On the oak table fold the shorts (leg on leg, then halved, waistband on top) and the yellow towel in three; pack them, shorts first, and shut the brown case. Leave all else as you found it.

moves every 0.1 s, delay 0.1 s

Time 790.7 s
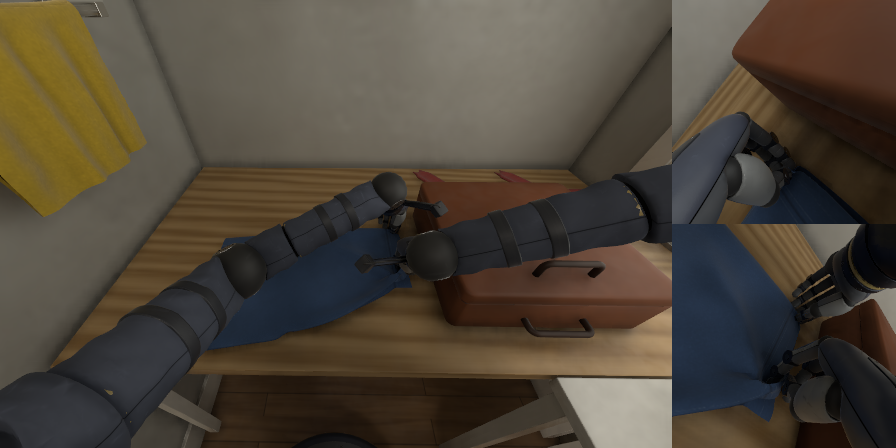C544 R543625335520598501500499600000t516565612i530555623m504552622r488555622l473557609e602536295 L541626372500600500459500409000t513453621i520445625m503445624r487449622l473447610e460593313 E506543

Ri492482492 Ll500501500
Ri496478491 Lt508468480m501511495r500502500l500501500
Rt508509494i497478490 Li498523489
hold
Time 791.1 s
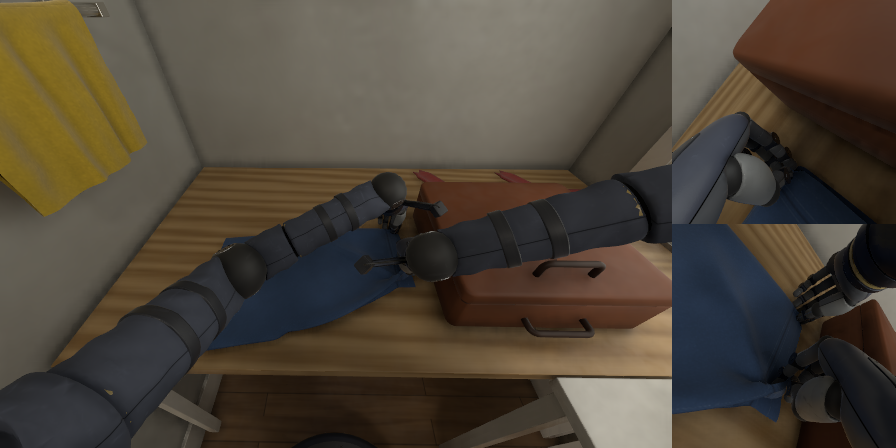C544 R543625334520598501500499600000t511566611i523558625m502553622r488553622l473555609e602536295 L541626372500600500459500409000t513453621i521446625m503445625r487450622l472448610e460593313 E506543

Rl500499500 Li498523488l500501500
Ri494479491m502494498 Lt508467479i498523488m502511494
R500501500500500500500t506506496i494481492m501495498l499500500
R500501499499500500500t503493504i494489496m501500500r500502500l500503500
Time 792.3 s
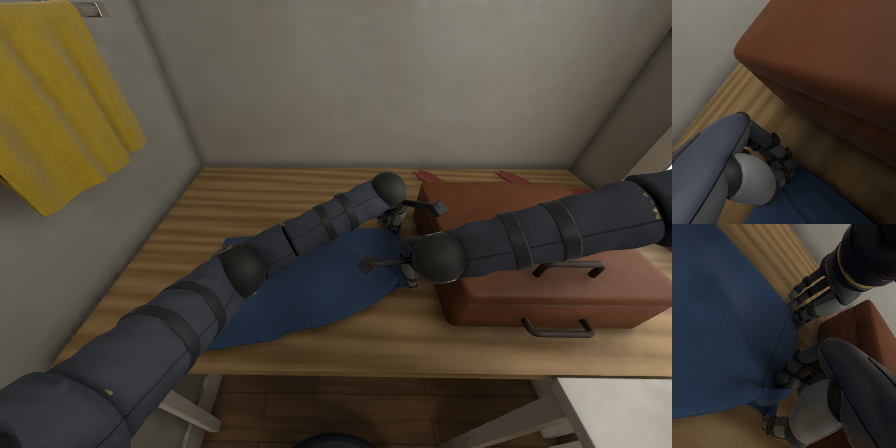C544 R543623334516599503500497600033t516521625i520569625m504568625r487569622l472571609e605536293 L541626372500600500459500409000t514453621i522446626m505445625r487451622l472449610e460593313 E506543

R499499502502500503500t499502500i501502500m500503500r500503500l500503500
R499499502502500503500
R499499502502500502500t500498500i500503500m500503500r500502500l500503500
R499500503502499502500r500502500
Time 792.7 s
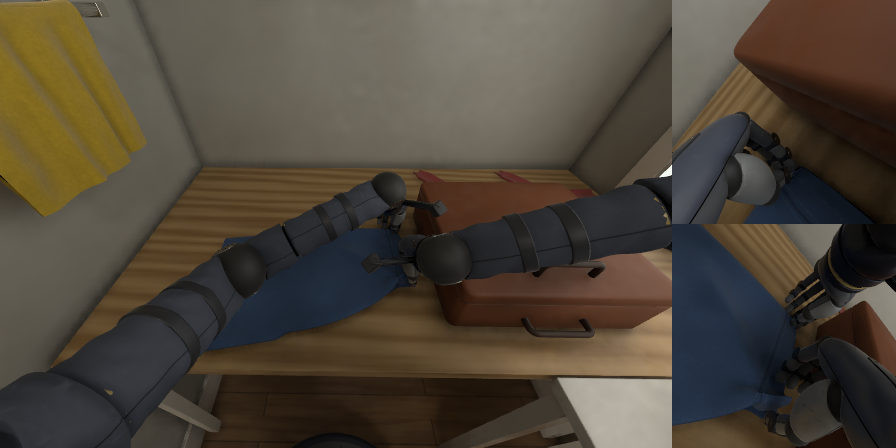C544 R542622335512599506500494600034t515522625i521571625m504572625r487572622l472574609e606537292 L541626372500600500459500409000t514453621i522446626m505445625r487451622l472449610e460593313 E506543

R499501503502499502500
R499502503501500502500
R499503503
R499503503
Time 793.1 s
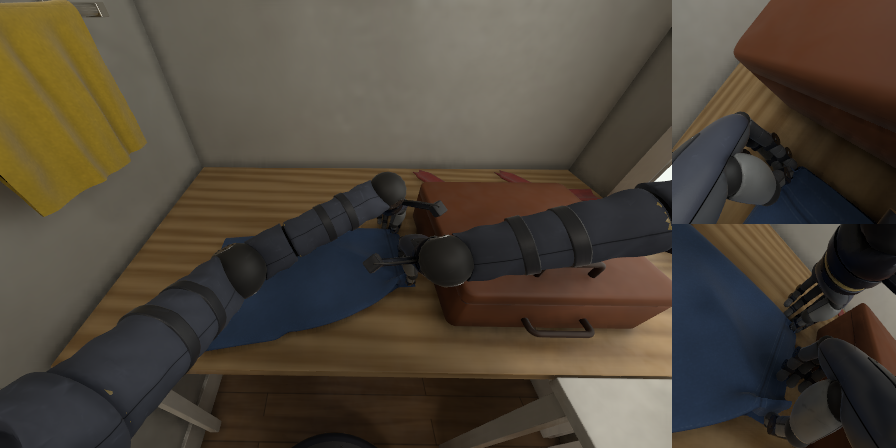C544 R542623336510599508500492600037t515521624i521573625m504573625r487573622l472575609e607538292 L541626372500600500459500409000t514453621i522446626m505445625r487451622l472449610e460593313 E506543

R499502502
hold
hold
R500502502
R499504503
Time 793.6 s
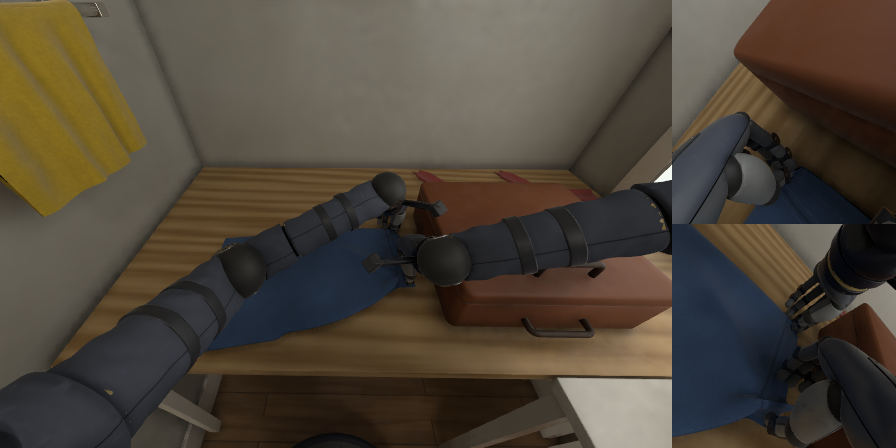C544 R542623337510599508500492600037t515521624i521573625m504573625r487573622l472575609e607539293 L541626372500600500459500409000t514453621i522446626m505445625r487451622l472449610e460593313 E506543

R499506503501500500500
R500505503
R500503502
hold
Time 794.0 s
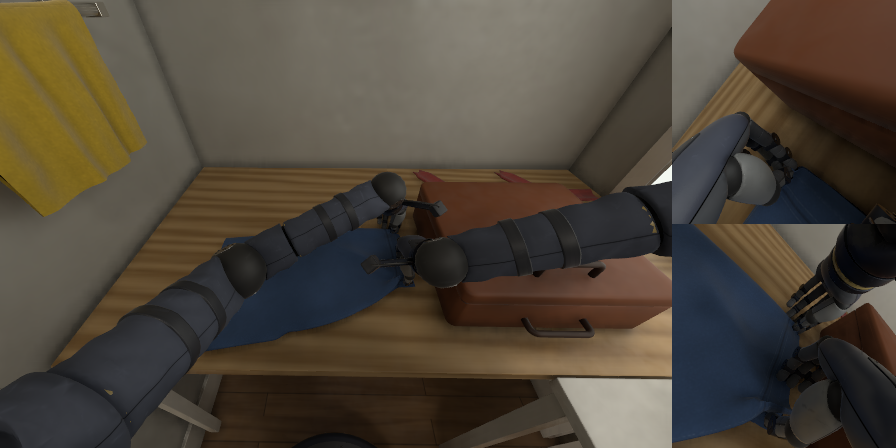C544 R541625338510599509500491600037t515520624i521573625m504573625r487573622l472575609e606540293 L541626372500600500459500409000t514453621i522446626m505445625r487451622l472449610e460593313 E506543

hold
hold
R500503501i500501500
hold
hold
Rt501501501
Ri500501501
hold
Rt502501500
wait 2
Rt502502500i501499500m500499500r500499500l500499500
Ri501498500
Rt501505499i500496499r500493500l500493500
Rt501513497i499492498m500497499r500493500
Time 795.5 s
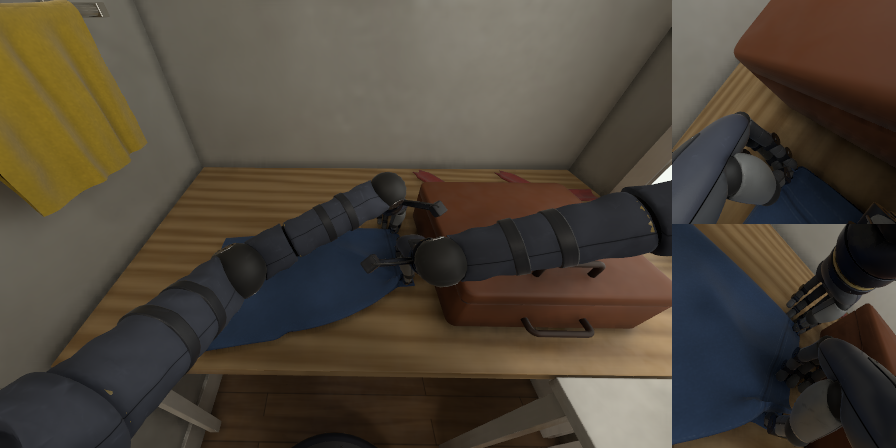C544 R541625338510599509500491600036t515521625i522572626m504572625r487572622l472574609e606540293 L541626372500600500459500409000t514453621i522446626m505445625r487451622l472449610e460593313 E506543

Rt502520495i499489497m500495498
hold
R500502500t501509498i500495499m500497500r500498500l501498500
R500502500t500499501i500499501r500497500l501497500
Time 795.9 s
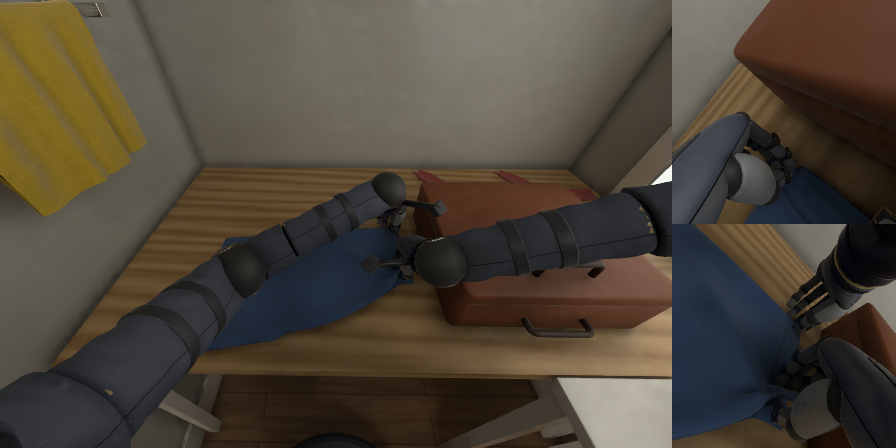C544 R541625338510599509500491600011t516539620i521563623m504567624r487566622l472568609e606540293 L541626372500600500459500409000t514453621i522446626m505445625r487451622l472449610e460593313 E506543

R500502500t499495502r500497500l500497500
R500503500t499494502r500497500l500497500
Ri500500501
Rt500496502i500501501r500498500l500498500
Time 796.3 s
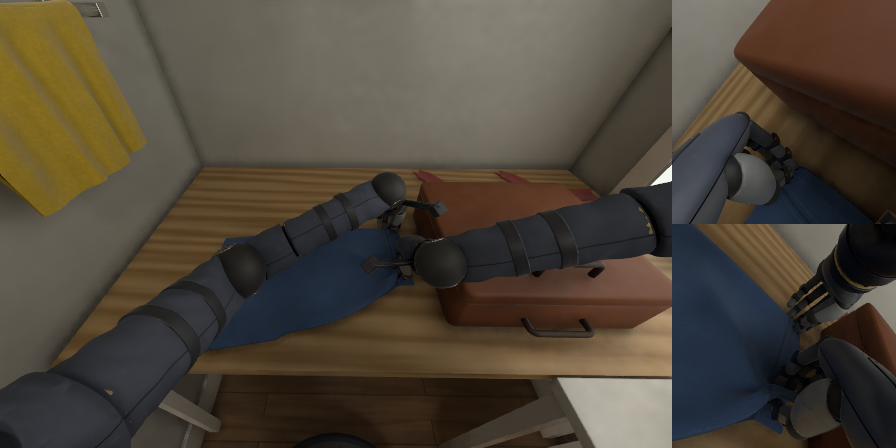C544 R541626338510599510500490600015t515534622i520562624m504566624r487562622l472564609e606541294 L541626372500600500459500409000t514453621i522446626m505445625r487451622l472449610e460593313 E506543

R501503500r500499500l500499500
Rt500495501i501503500m500500501r500503500l500503500
Rt500493501i501505501m500501501r500506500l500506500
Rr500507500l500507500
Rt499492501i500506501m500501500r500504500l500504500
